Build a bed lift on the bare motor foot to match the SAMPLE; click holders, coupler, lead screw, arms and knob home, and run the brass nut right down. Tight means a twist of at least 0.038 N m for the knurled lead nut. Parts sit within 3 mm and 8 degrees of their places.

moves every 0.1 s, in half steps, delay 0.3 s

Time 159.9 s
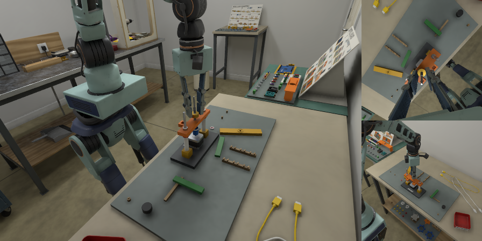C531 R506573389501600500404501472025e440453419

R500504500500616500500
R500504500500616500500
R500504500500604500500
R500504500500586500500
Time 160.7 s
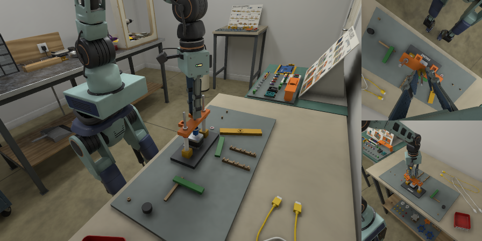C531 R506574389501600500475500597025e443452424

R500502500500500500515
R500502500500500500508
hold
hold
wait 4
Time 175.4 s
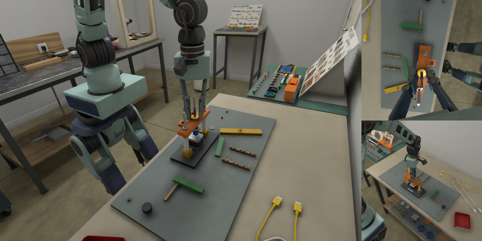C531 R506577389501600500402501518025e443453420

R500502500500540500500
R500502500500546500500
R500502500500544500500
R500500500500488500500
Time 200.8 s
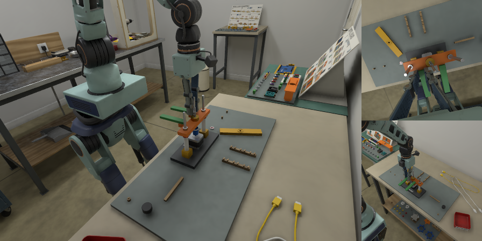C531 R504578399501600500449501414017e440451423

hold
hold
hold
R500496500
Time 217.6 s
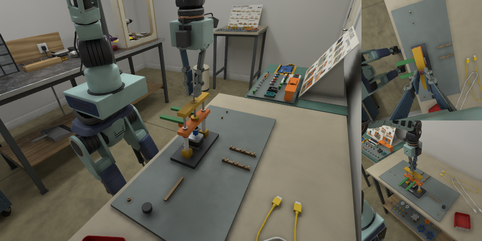C531 R506557389500600500585500448015e432451421

hold
hold
hold
R500510500
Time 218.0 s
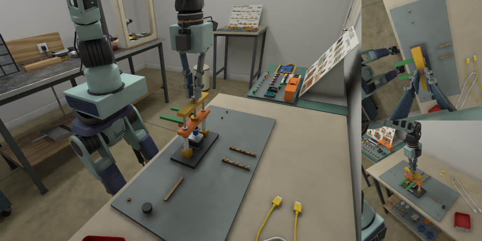C531 R506559389501600500585499448015e432451420

R500520500
R500516500
hold
hold
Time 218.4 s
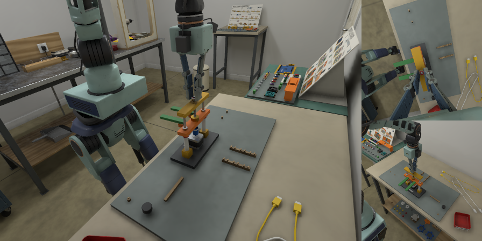C531 R506560389501600500585499448015e432451420

R500500500500500500514
R500500500502500500508
hold
hold
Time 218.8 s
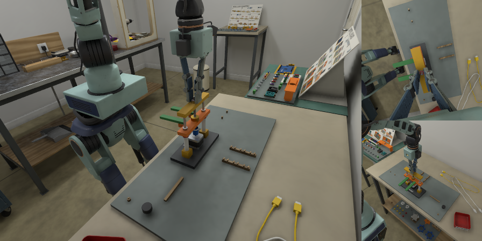C531 R506562389501600500585499448015e433451419

R500496500
R500476500
R498452498500500500517
R492436487
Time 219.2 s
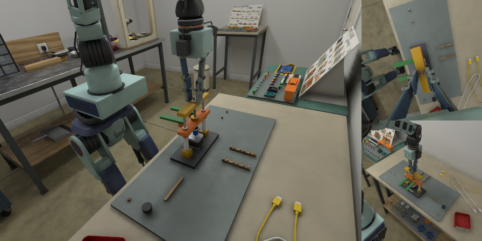C531 R506562389501600501585499448023e433451419

R484436471
R467482440500500502500
R451536413
R443564398
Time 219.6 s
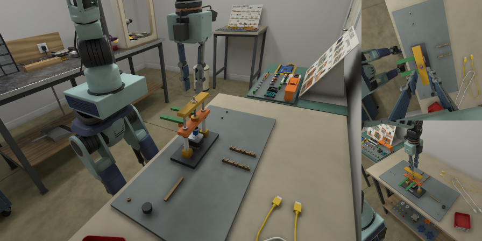C531 R505551387501600500585499448036e430450423

R443566396
R444564402
R444564402
R444564402e487530429
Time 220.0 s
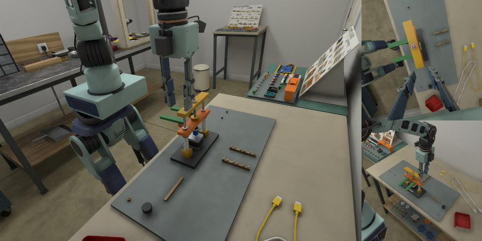C531 R494558368500600501585500448040e429451417

R444566402
R448570405
R453576414
R465582436
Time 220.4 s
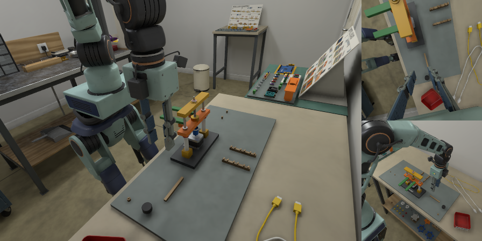C531 R482572346500600501585500448040e428457402

R480582460
R493570483
R499550496
R500528500
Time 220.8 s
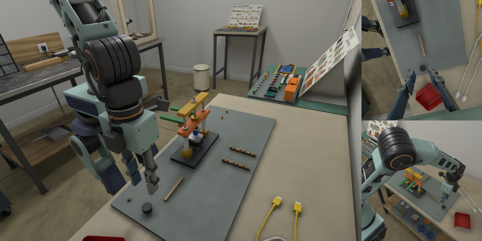C531 R473589330500600501585500448040e426467386

hold
R500500500
hold
R500502500
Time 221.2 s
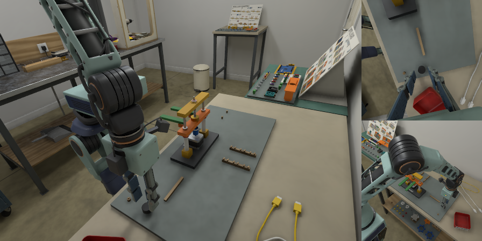C531 R472598328500600500585500448040e427473380

R502516500
R502530502
R500532502500500498500
R500524500
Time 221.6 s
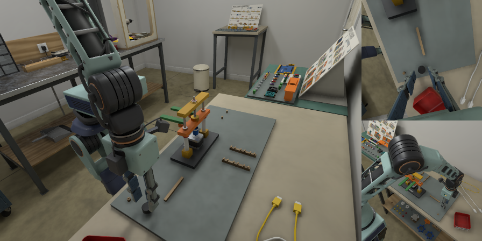C531 R472599328500600500585500448040e427473380

R498512500
hold
hold
R500500500500500500460
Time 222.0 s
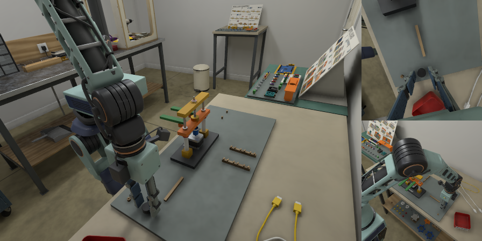C531 R472605328501600500585499448040e428475377

hold
hold
hold
hold
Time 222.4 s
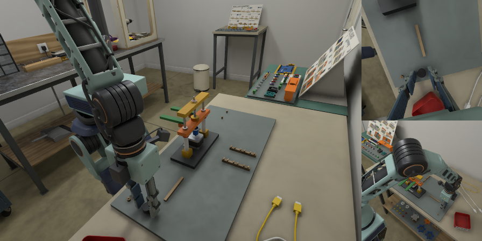C531 R472605328501600500585499448034e428475377

hold
R500480500
R500456500
R500430500
R502416502
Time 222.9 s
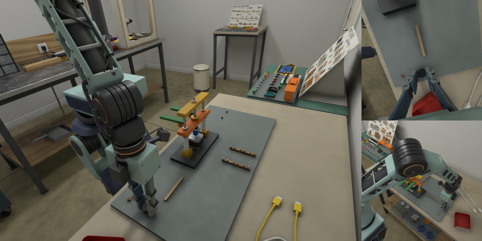C531 R472605329501600500585499448024e428475378

R505398509
R513392522
R525404544
R540422569
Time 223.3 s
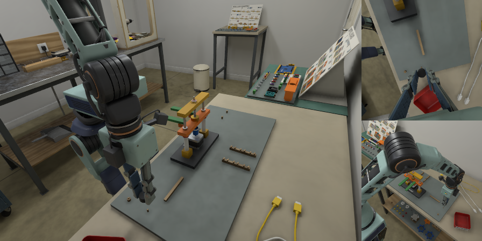C531 R472591329501600499585499448024e426469384

R549438587
R552452595
R554458595
R556458598
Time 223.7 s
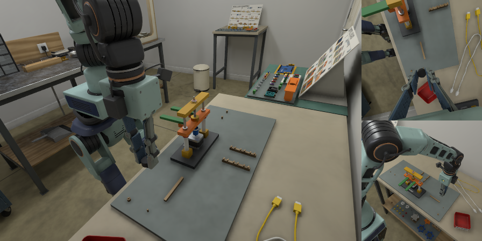C531 R479569341501600499585498448024e426457401

R555456600
R554458595
R554458595
R551462589
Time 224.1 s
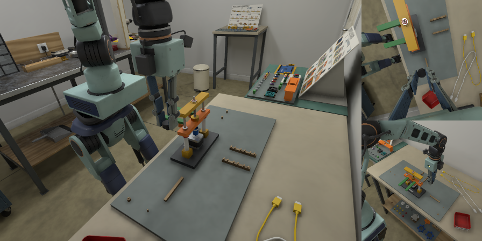C531 R491559362501600499585499448024e428452415

R543476575
R535492560
R521512534
R508524513
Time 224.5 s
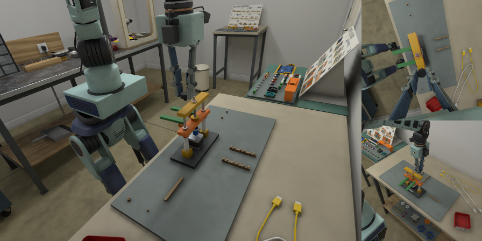C531 R501551380501600499585499448024e429450423

R502520502
hold
hold
hold
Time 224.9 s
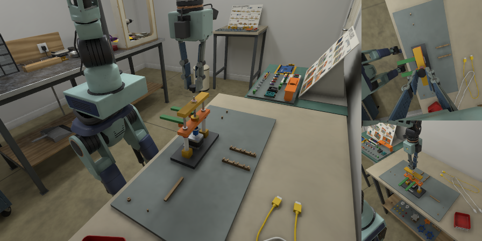C531 R506552389501600500585499448024e431450423

R500504498
R500508498
R500510500
R500508500
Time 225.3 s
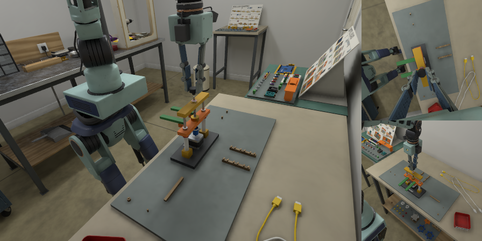C531 R506553389501600500585499448024e431450423

R500510500
R500512500
R500514500
R500512500
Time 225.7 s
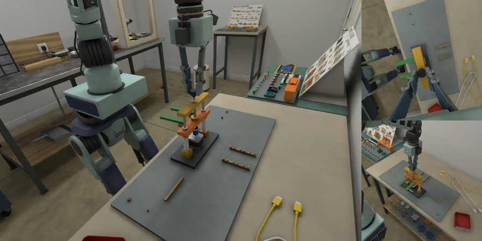C531 R506555389501600500585499448024e431450422

R500510500
R500510500
hold
hold
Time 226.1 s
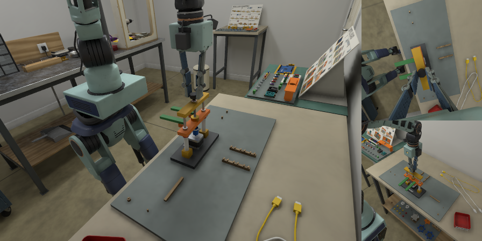C531 R506558389501600500585499448024e432450421

R500504500
R500500500
R500498500
hold
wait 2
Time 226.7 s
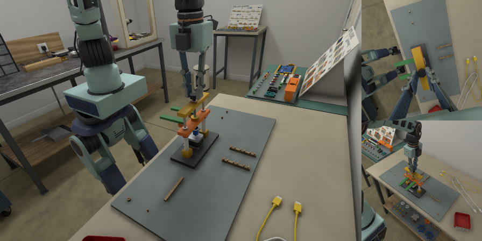C531 R506558389501600500585499448024e432451421

R500500500500500500515
R500500500500500500511
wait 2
R500496500
R500480500
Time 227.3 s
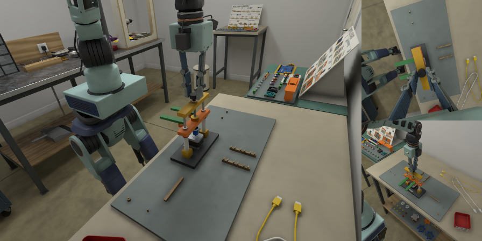C531 R506558389501600500585499448031e432450421

R500460500500500500540
R500444500500500500540
R498440500500500500540
R500446500500500500532
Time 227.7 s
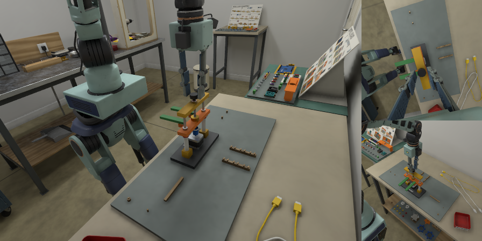C531 R506556389501600500585499448036e432450422

R500460500
R500482500
hold
R500500500
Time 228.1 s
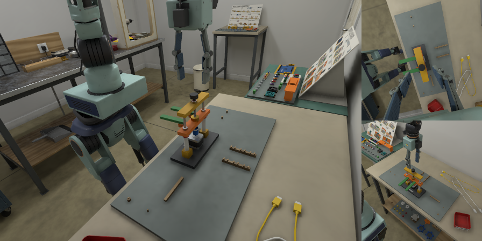C531 R506543389502600500585499448079e429449427

hold
hold
hold
hold
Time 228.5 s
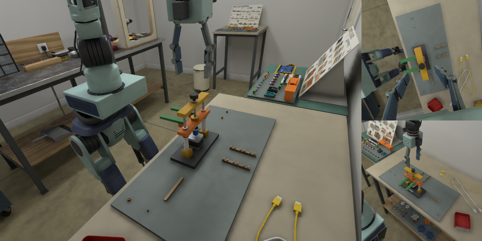C531 R506541389501600500585499448080e429449428

hold
hold
hold
hold
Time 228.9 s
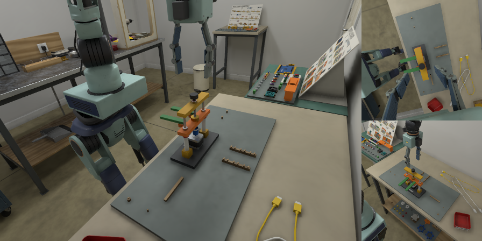C531 R506541389501600500585499448080e429449428

hold
hold
hold
hold
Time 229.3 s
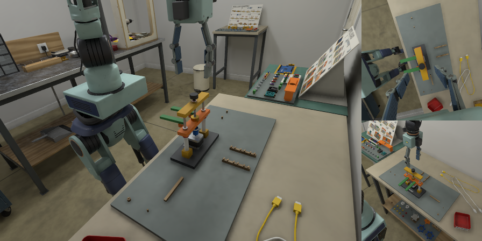C531 R506541389501600500585499448080e429449428

done
